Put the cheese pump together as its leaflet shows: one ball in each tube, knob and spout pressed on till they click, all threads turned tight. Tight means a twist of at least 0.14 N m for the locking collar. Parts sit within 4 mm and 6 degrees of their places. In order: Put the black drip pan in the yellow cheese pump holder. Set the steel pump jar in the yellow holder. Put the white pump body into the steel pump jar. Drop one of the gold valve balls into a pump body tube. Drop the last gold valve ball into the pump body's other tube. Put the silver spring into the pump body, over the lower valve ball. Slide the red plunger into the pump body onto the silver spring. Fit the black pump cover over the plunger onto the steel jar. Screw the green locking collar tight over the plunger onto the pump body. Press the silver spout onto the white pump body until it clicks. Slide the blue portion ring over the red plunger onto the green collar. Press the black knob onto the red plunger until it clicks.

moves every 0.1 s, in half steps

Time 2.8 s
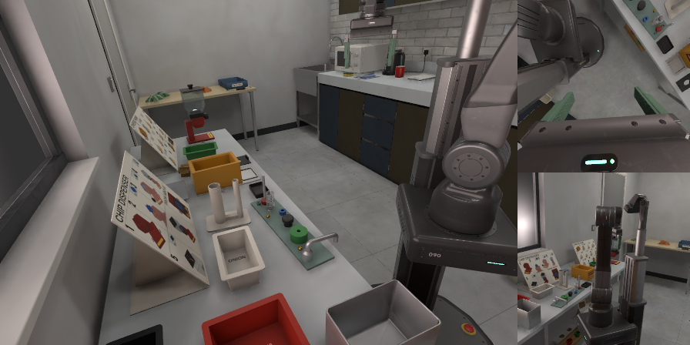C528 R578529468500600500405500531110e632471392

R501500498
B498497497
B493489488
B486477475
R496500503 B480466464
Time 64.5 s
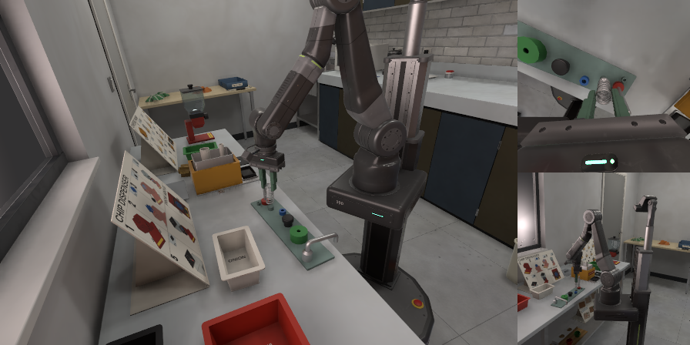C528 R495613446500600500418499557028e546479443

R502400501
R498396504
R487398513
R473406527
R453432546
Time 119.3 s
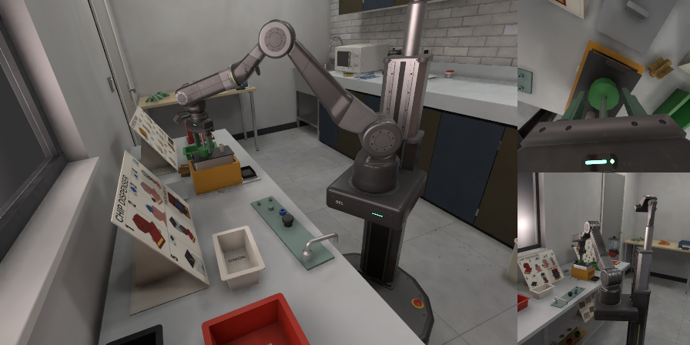C528 R433599503500600500418500557064e512503471

R503498499500440500500
R502498501500476500500
hold
R503498499500500500496
hold
hold
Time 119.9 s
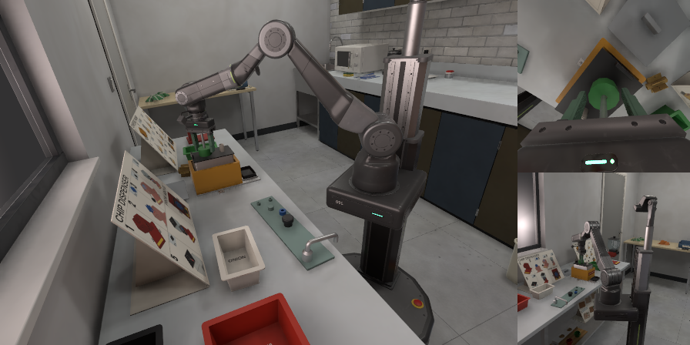C528 R433599504500600500409500541064e512503471

hold
R502498501500502500496
hold
R503498499500500500496
hold
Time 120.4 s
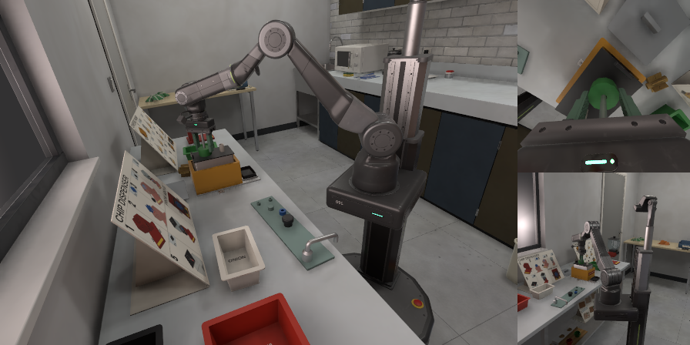C528 R433599504500600500409500542052e512503471

R503498499500500500496
hold
R503498499500506500500
R503498499502544501500
R503498499502584501500
R502498501500602500500
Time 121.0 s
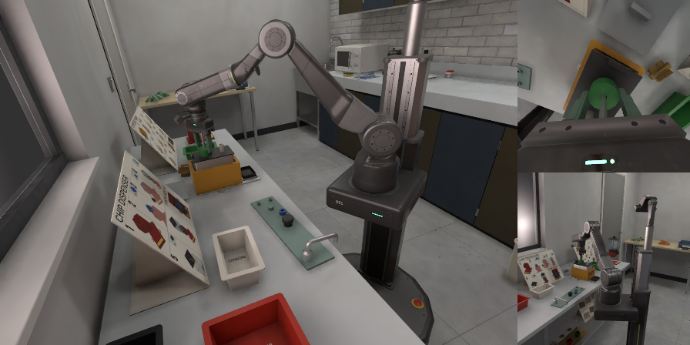C528 R433599503500600500426500567052e512503471

R502500501500606500500
R500498500500606500500
R501498498500606500500
R503498499500606500500
R503498499500600500500
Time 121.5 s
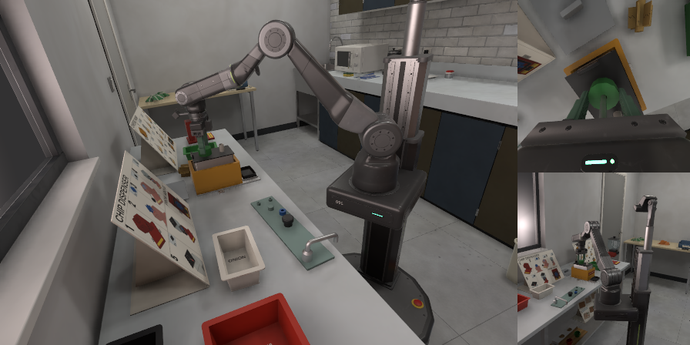C528 R433599504500600500504500600052e512503471

R503498499500564500500
R503498499500526500500
hold
R504500497
hold
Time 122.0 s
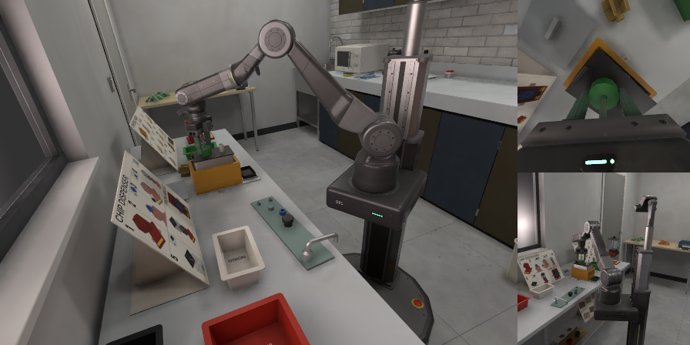C528 R433599504500600500541500591053e512503471

hold
R504498497500492500500
R504498497500484500500
R503498499500488500500
R502498501500496500513
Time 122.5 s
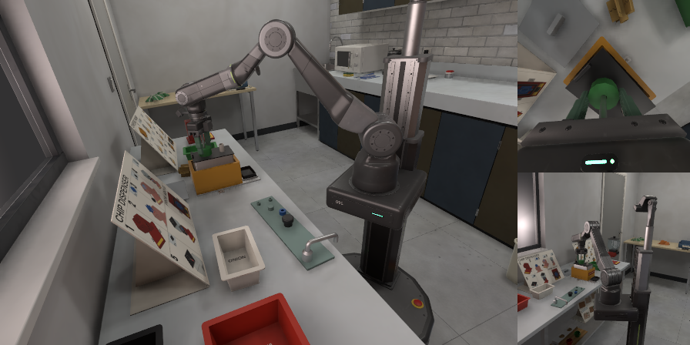C528 R433599503500600500534500594053e512503471

R503498499500498500500
hold
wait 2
R502498501
hold
hold
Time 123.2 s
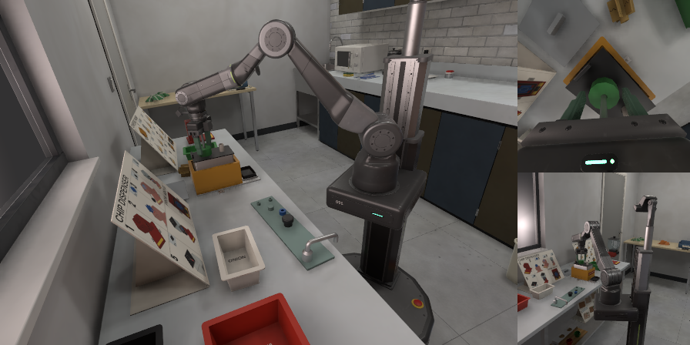C528 R433599504500600500534500594066e512503471

hold
hold
hold
R503500499
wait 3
R503482499
R503460499
R503432499
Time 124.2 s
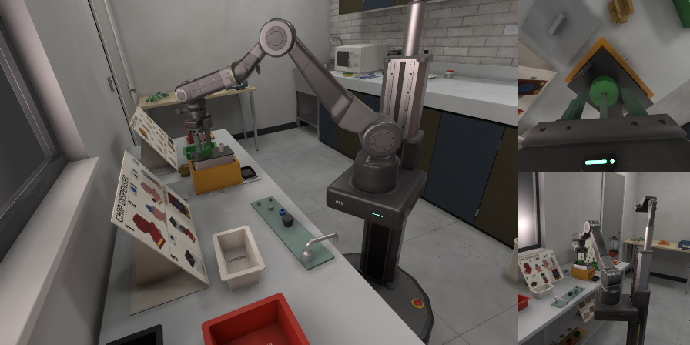C528 R433596504500600500534500594066e513502470

R504414496500500500496
R518418478500496500500
R534440454500490500500
R552478432500486500500
R561510419500484500500
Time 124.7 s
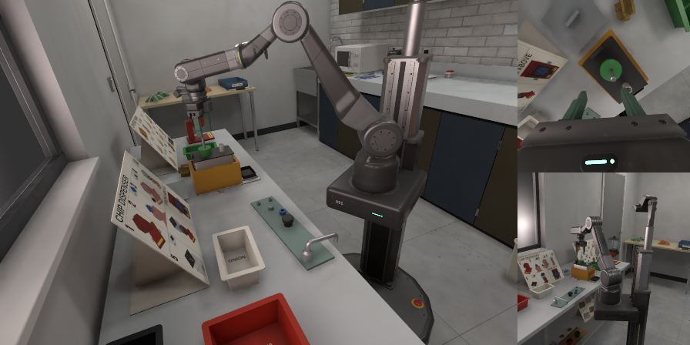C528 R440580495500600500528500596062e523492465

R563528413499484502496
R564530411499484502500
R564530411500484500496
R564530411500484500500
R563530413499484502496
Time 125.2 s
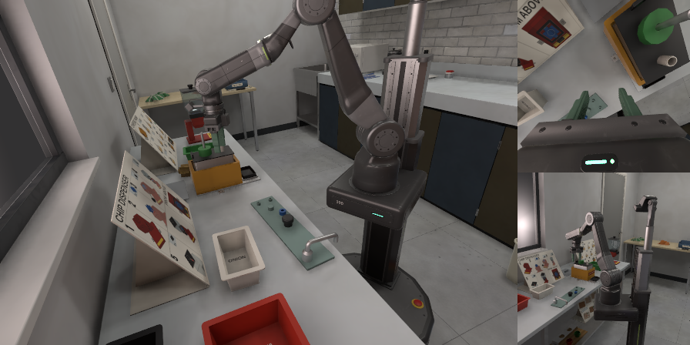C528 R456588472499600500513500599054e536483455

R563528413499484502500
R563528413500484500496
R564528411500482500500
R566530412499482502496
R565530414499484502500
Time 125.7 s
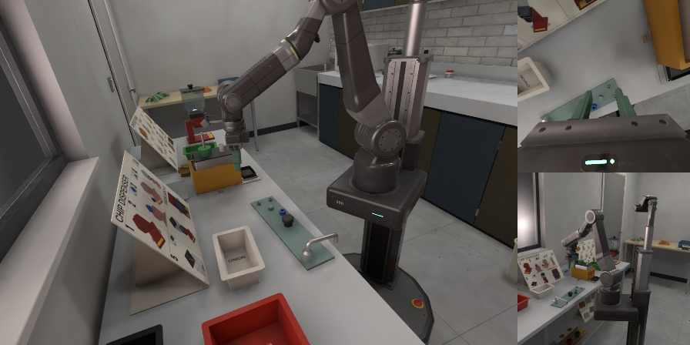C528 R473596449497600500497500600042e547479447

R563530413500484500496
R562528412500484500500
R564528411497482501496
R565530414497482501500
R563530413497484501500
